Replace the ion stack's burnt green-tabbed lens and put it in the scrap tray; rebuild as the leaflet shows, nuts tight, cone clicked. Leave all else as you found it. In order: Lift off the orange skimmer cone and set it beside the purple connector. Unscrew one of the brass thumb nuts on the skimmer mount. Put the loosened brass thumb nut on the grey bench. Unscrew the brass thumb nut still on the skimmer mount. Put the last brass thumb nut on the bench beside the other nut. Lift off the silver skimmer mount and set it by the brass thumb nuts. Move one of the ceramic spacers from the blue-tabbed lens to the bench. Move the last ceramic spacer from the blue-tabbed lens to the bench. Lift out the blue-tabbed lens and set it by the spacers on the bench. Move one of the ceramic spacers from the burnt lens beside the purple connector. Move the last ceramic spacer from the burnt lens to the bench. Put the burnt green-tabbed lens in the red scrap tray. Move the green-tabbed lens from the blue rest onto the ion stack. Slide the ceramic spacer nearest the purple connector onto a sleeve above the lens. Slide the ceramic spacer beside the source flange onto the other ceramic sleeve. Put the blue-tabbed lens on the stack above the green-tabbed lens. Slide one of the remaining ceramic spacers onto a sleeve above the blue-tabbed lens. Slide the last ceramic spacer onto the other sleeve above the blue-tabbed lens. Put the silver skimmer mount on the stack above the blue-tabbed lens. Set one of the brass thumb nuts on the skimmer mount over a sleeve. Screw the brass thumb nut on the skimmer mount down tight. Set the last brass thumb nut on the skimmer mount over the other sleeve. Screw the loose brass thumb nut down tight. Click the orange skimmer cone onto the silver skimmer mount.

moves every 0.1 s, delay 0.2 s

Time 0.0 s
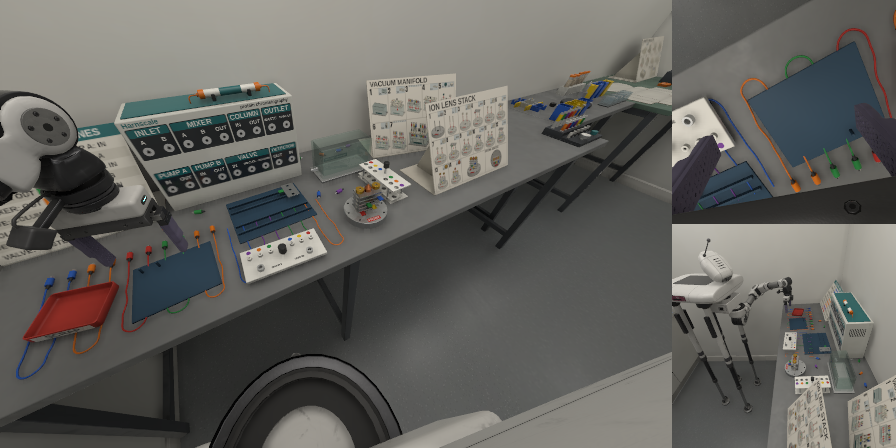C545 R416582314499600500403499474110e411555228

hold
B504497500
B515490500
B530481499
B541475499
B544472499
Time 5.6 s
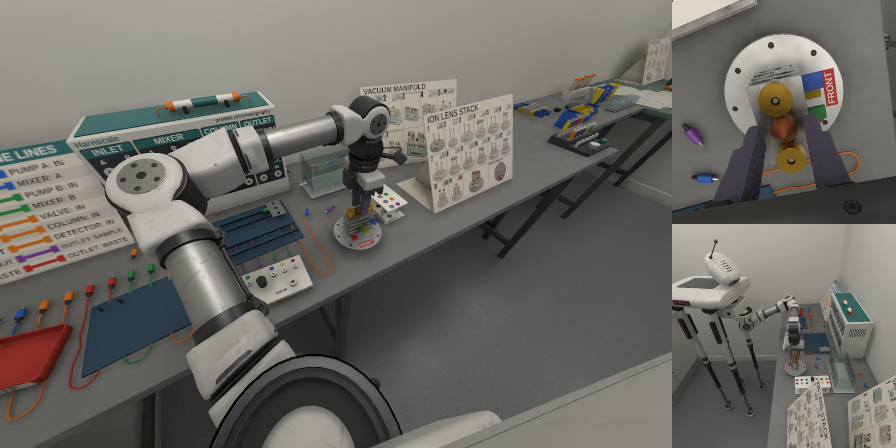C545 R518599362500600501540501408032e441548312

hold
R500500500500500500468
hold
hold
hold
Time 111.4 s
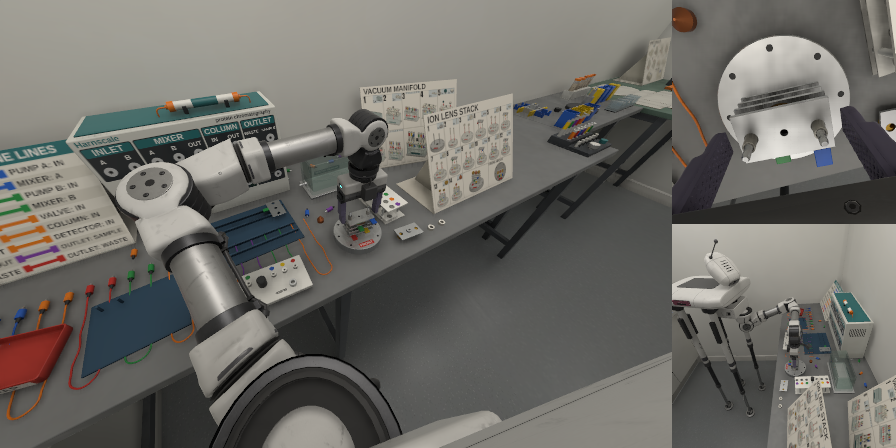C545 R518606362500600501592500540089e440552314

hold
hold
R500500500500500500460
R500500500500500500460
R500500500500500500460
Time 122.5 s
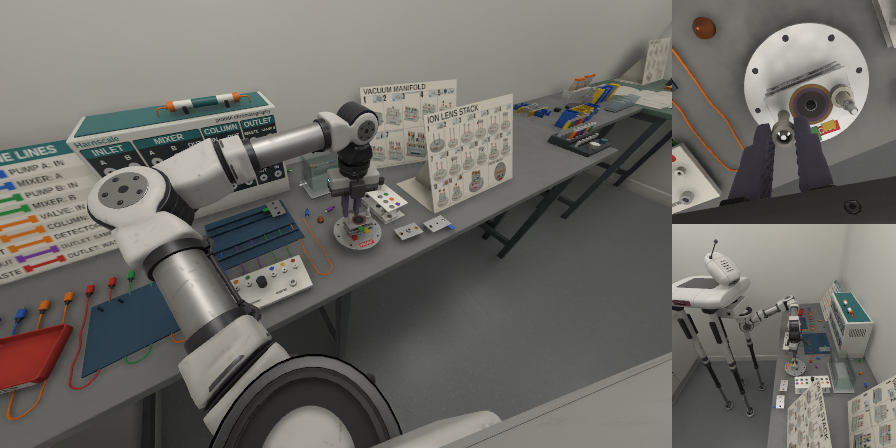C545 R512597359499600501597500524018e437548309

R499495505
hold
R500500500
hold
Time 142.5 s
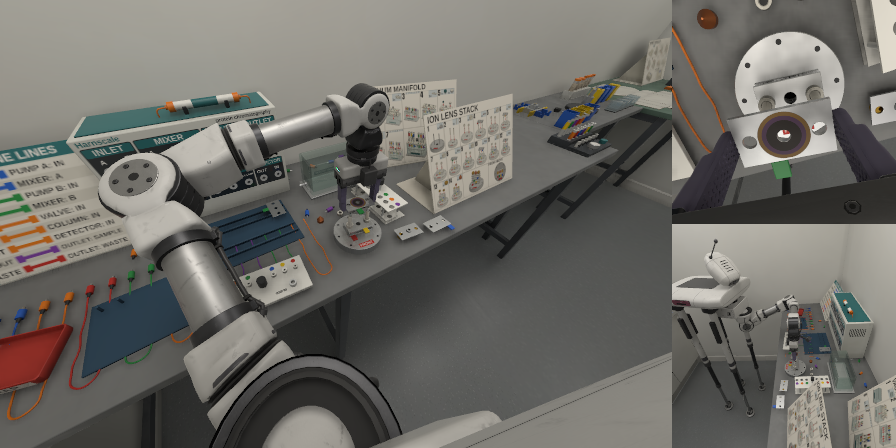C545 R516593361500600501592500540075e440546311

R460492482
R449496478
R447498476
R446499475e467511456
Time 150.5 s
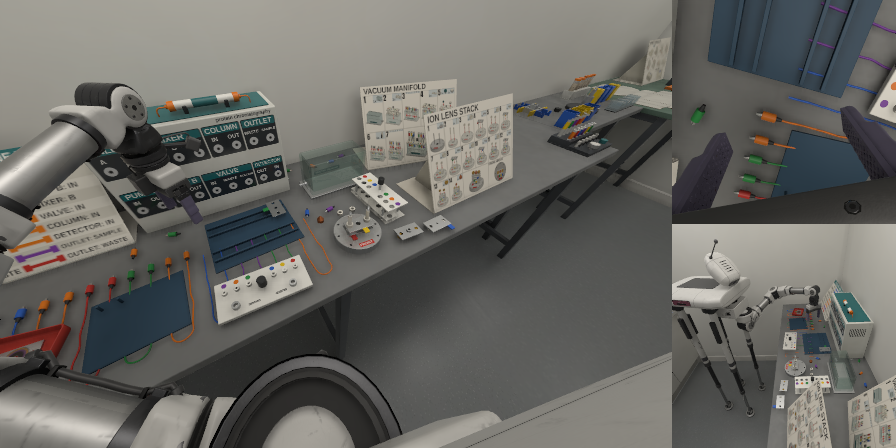C545 R419588355500600500582500442089e413548265

R542500542500515500500
R542501542501516500500
R541504542501516500500
R540510541500515500500
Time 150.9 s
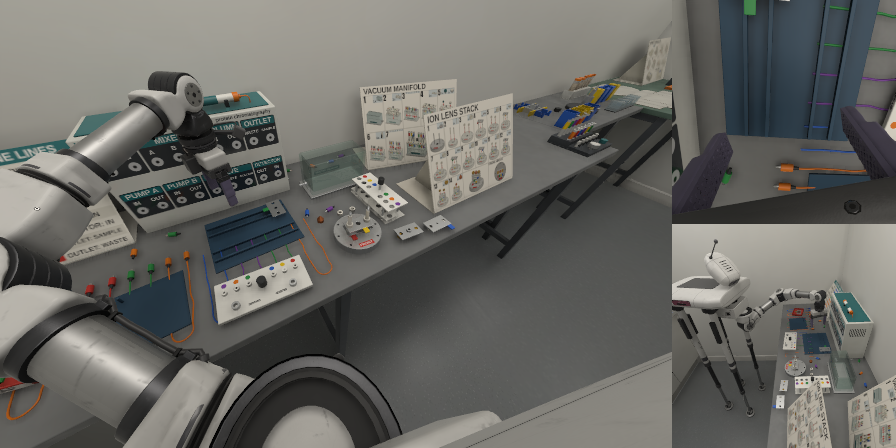C545 R434588369500600500570500428089e419548284

R535523535500513500500
R528536528501510500500
R516543517501505500500
R508540509
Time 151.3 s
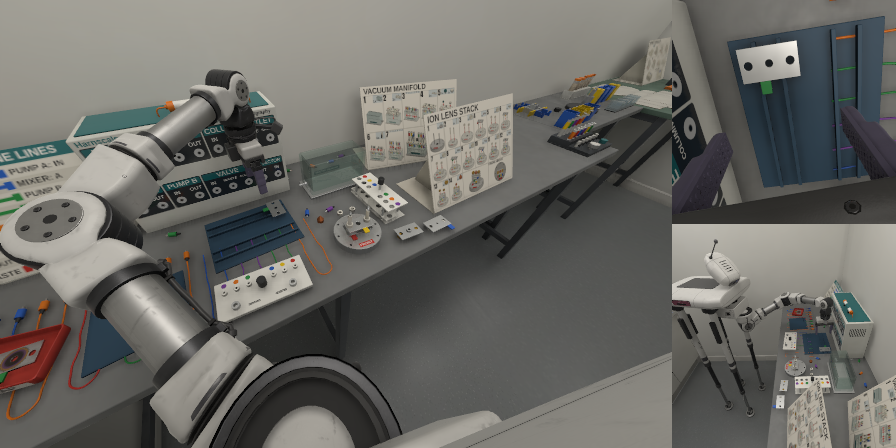C545 R450594384500600500554500416089e426553299

R503530503500500500500
R501518500
R500508500
R499503500
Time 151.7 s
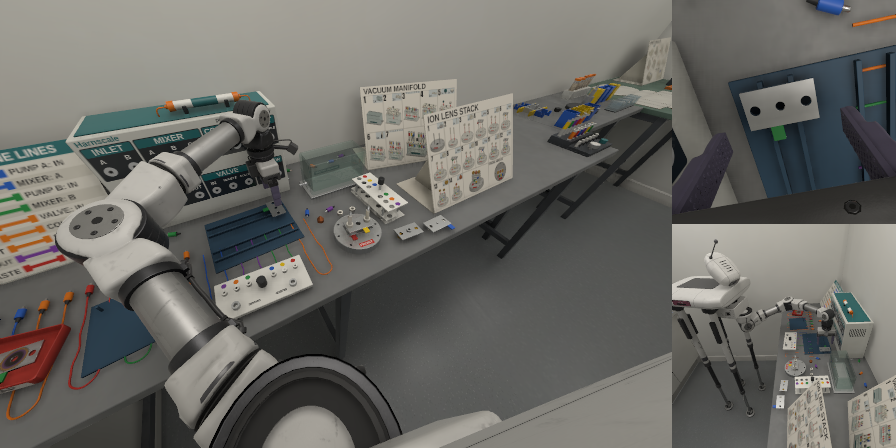C545 R453609388499600500551500414089e426559301

hold
hold
hold
R500504502
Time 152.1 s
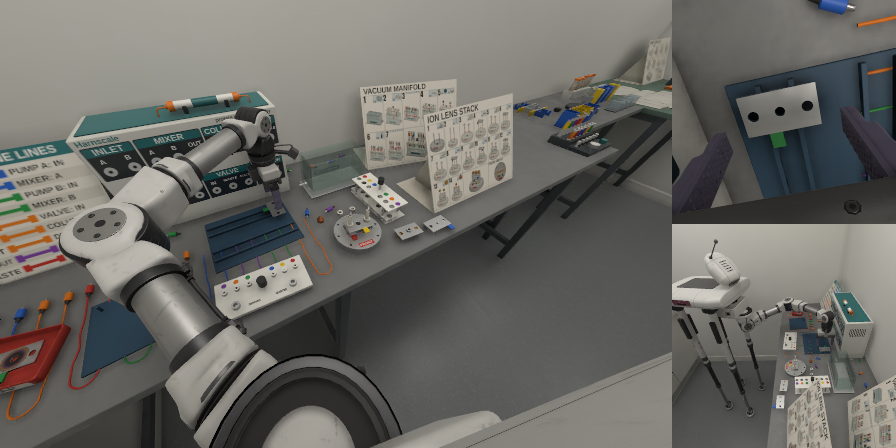C545 R453610388499600500551501414089e426559301

R500510503
R500516503500501500500
R500520501
R500520500
R499518500
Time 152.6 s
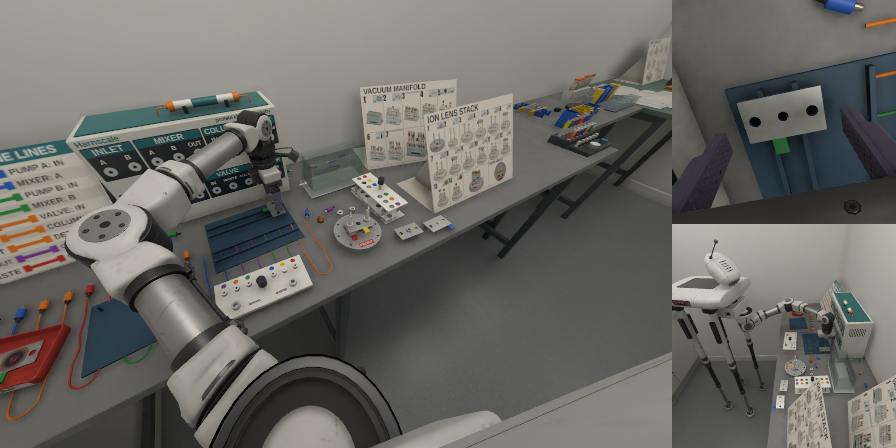C545 R453614389499600500551501414089e426562302

R499513500
R500509500
hold
R500502500
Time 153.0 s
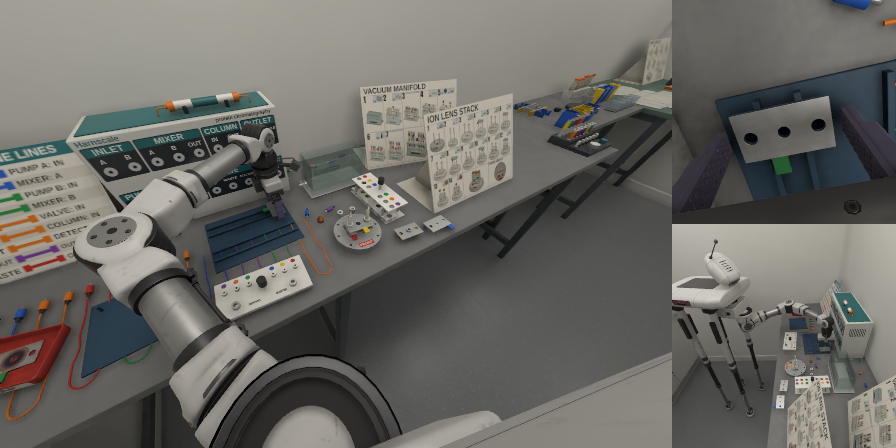C545 R453621389499600500550501414089e425565302

hold
R500500500500500500460
R500500500500500500460
R500500500500500500460
R500500500
R500500500500500500460
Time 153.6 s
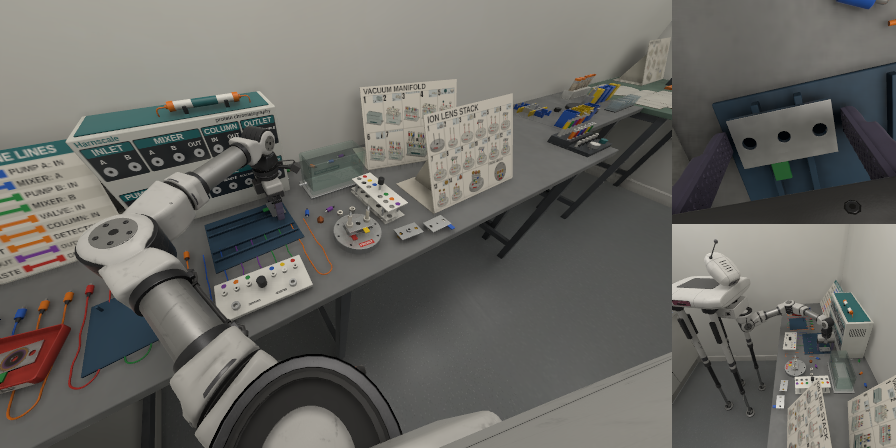C545 R453622389499600500550501414089e425565302

R500500500500500500490
R500500500500500500490
R500500500500500500490
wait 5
R500493500
R500484500
R500471500500497500500
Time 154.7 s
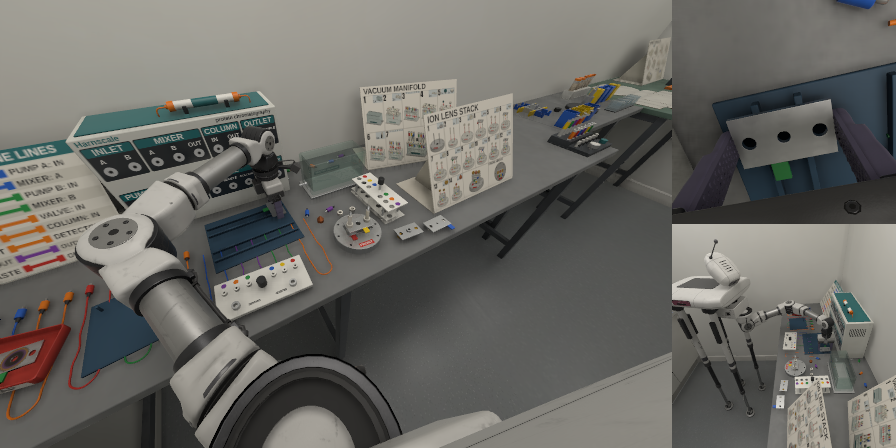C545 R453622389499600500550501414075e425565302

R501461500500494500500
R501457500500489500500
R503459499500484500500
R508462497500481500500
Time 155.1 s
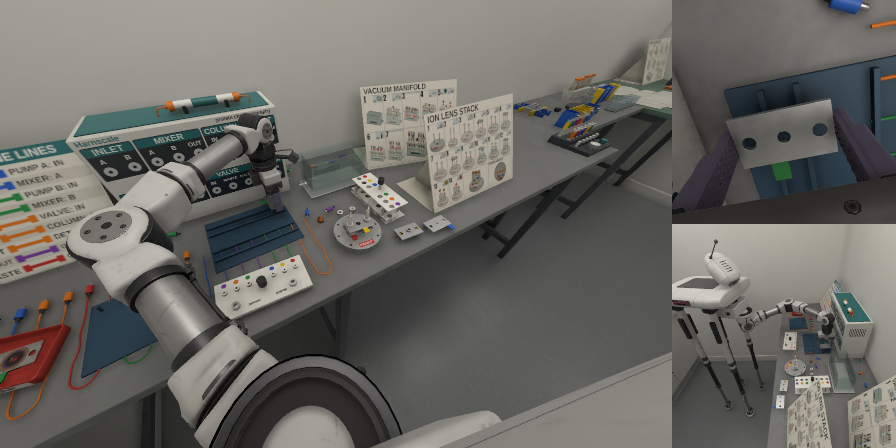C545 R453607389500600501557501418075e427558302

R513465494500480500500
R521470491500480500500
R526475489499480500500e505487500
R531483488499481500500
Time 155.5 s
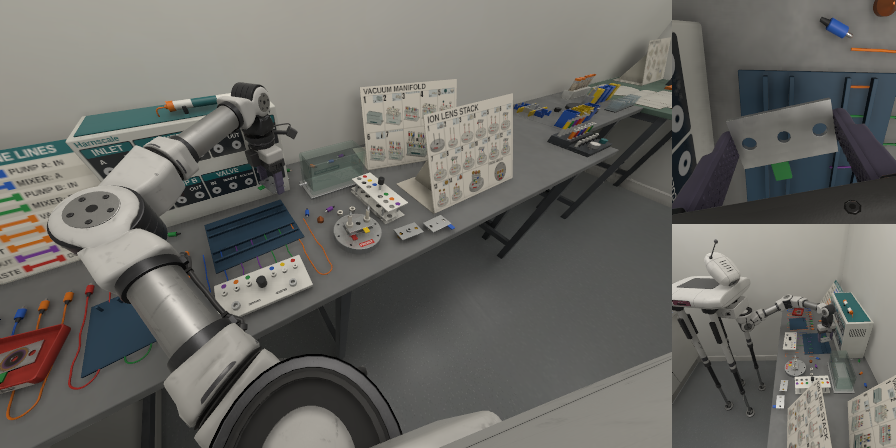C545 R457594387499600501575501434075e429550301

R534489487500481500500
R535495485500480500500
R536498485500480500500
R536500485500480499500
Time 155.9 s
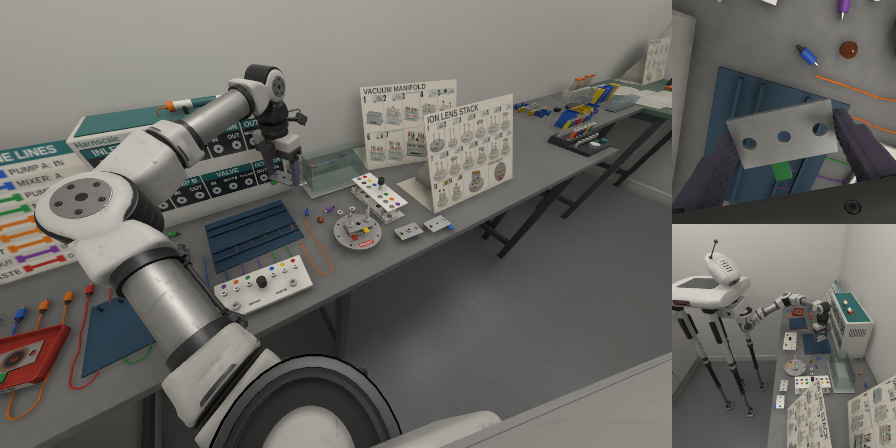C545 R471588381499600501592501460075e431545301

R536500485500480500500
R536499485500480500500
R536500486500481500500e507497507
R536500486499481499500e506504510
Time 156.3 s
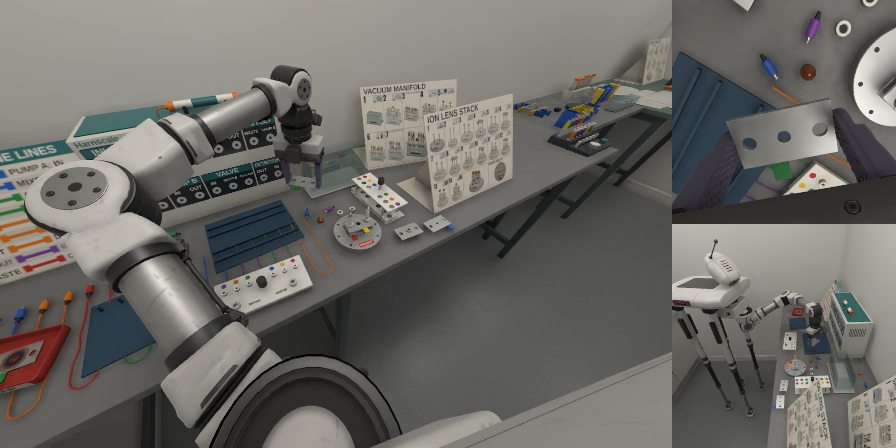C545 R484588376499600501599501484075e433541301

R536500485499480499500e508502510
R536500485500480500500e511494507
R536500485500480500500e511497509
R535500485500480500500e511504513
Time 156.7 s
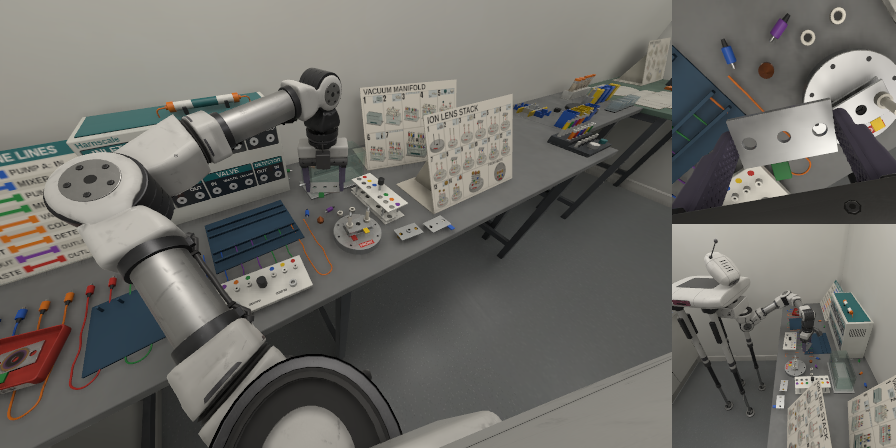C545 R499589370500600500599500511075e437541305

R535502486500481500500e512502513
R531509488500487500500e511500511
R525515490500493500500
R515517493500497500500
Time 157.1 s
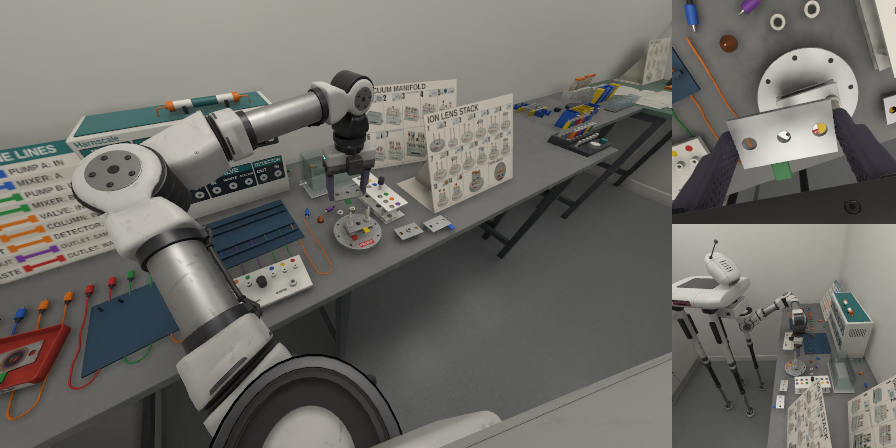C545 R513589364499600501593500537075e441541309

R506513497
R501507500
hold
R500500500
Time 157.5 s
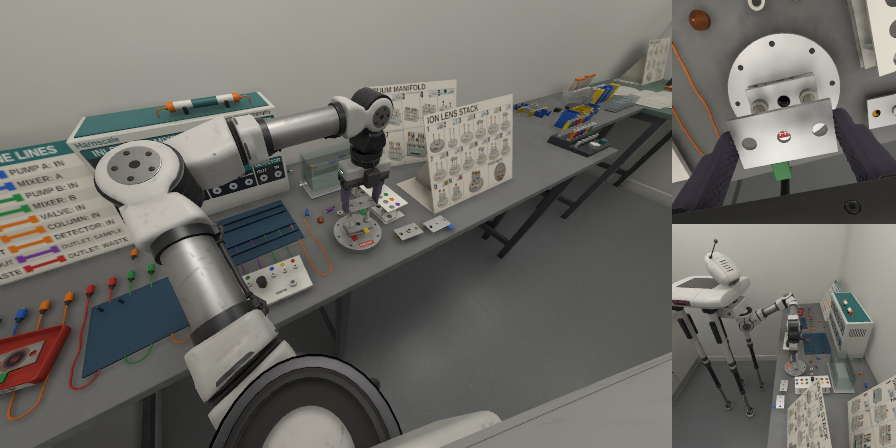C545 R518595362499600501591500540075e442543311

hold
hold
R499507500496500498500
R499514501493500497500
R499516501491500496500
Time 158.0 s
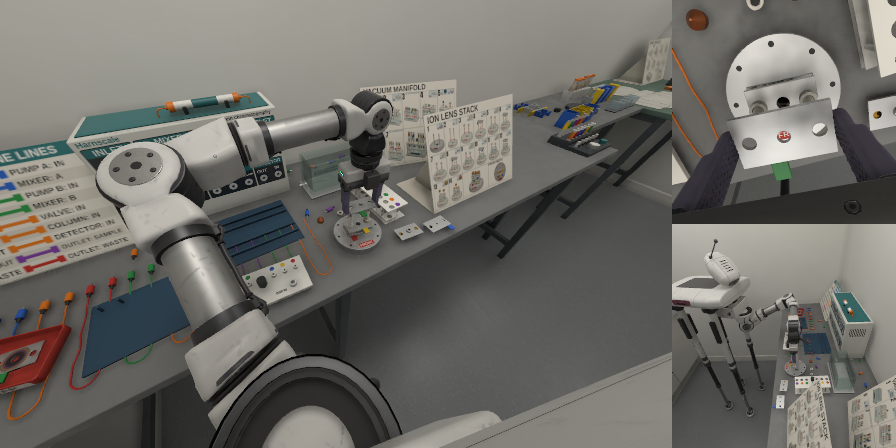C545 R518597362500600499592500540075e442544312

R500511500492500496500
R500507500495500498500
R500504500498500499500
R500502500
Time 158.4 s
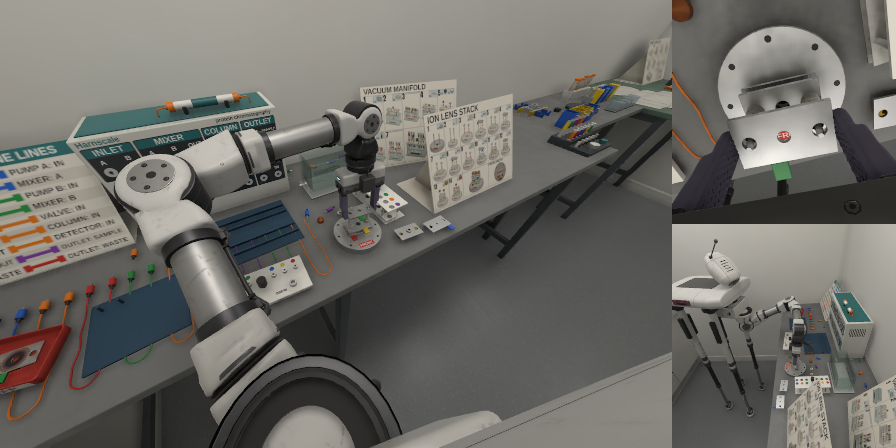C545 R518602362505599488592501540075e442549314

R500501499
R500501498
R500500498
R502500499502500501500
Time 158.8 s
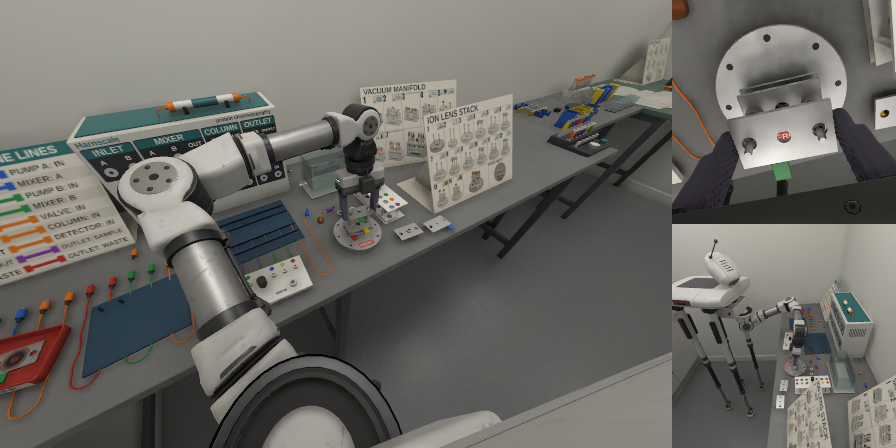C545 R518603362505599488592500540075e442549314

R502500500504500502500
R500500499505500503500
R498501498505500502500
R499501499504500502500
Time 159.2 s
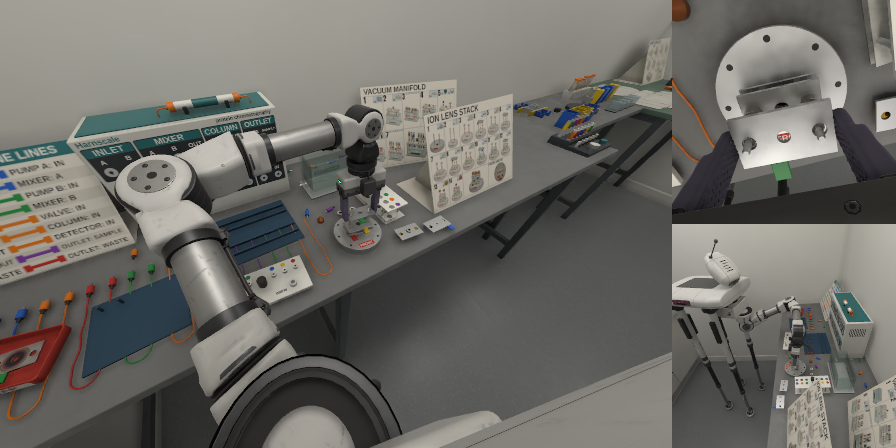C545 R518603362503600493592500540075e442548313

R501501500504500502500
R501502501503500502500
R500502501503500501500
R500501500502500501500
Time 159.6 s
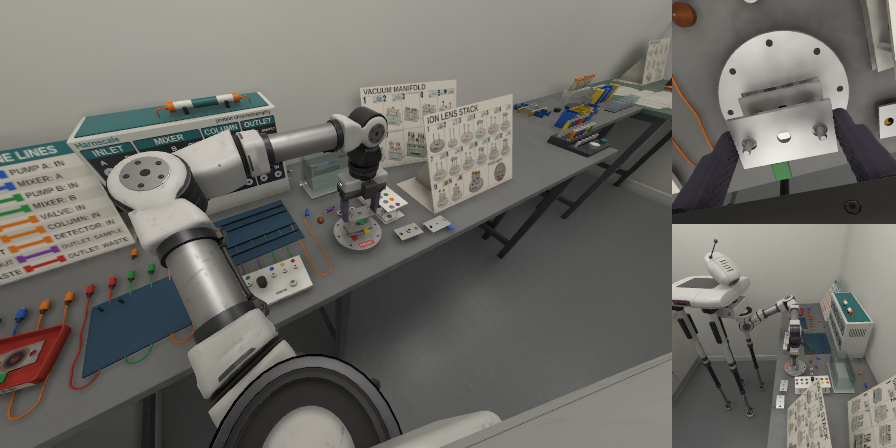C545 R518604362500600499592501540075e442546312

hold
R500500500
hold
hold
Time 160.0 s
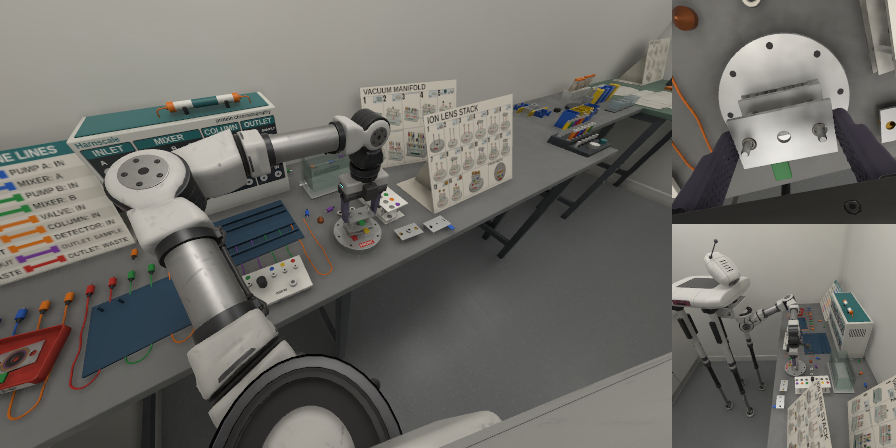C545 R518604362499600501592501540075e442546312

R500506500
R500512500
R500514500
R500511500
R500508500
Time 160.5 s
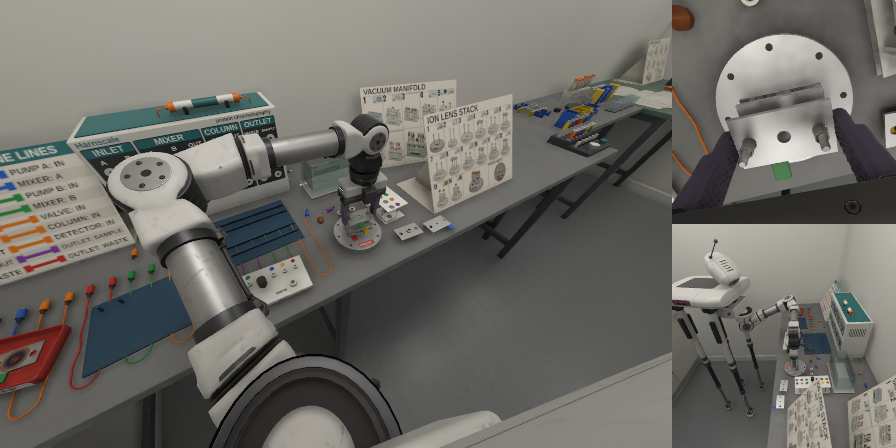C545 R518608362499600501592501540075e441547313

R500506500500500500514
hold
R500501500
hold
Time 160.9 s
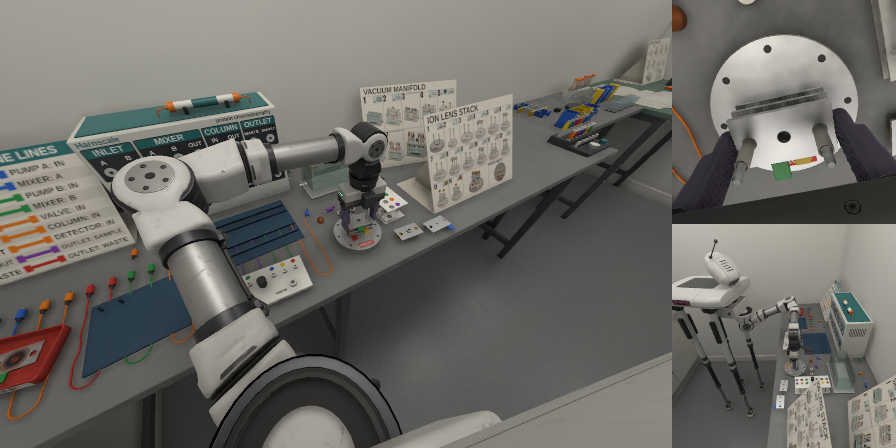C545 R518610362499600501592501540082e441548313

hold
hold
R500496500
R500490500
R500483500
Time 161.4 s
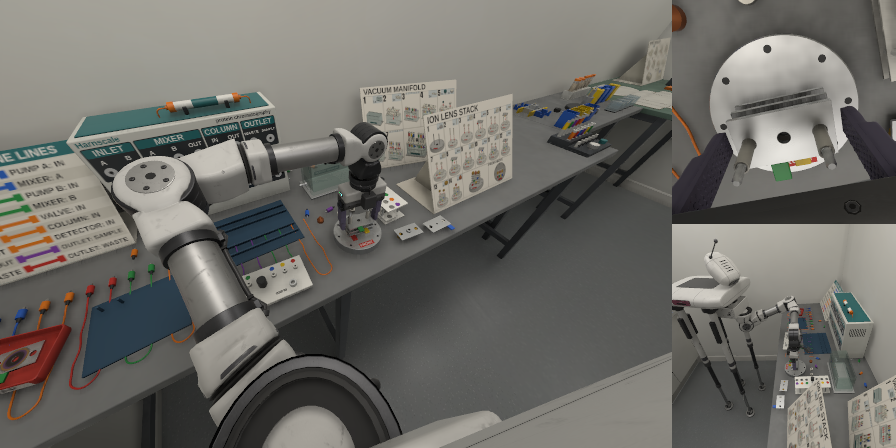C545 R518609362499600500592501540089e441548313

R500477500
R500470500
R499467502500500500460
R493470513500500500460
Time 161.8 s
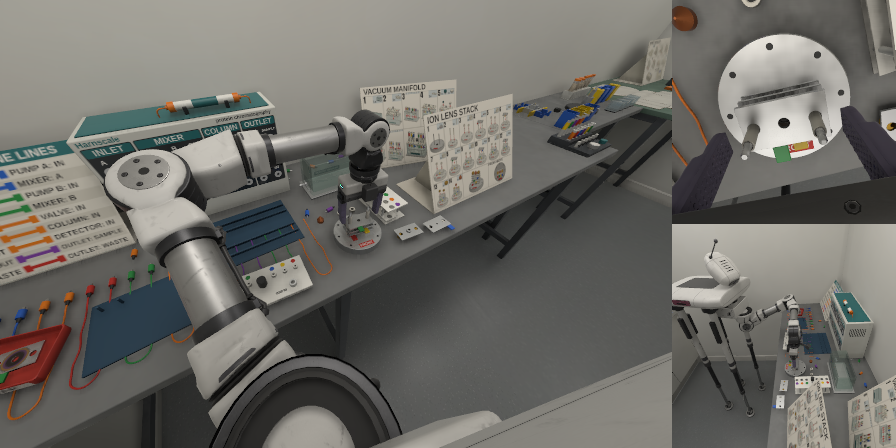C545 R518601362499600501592501540089e442544312

R487478525500500500460
R481489537
R478500542500500500460
R479515540500500500460
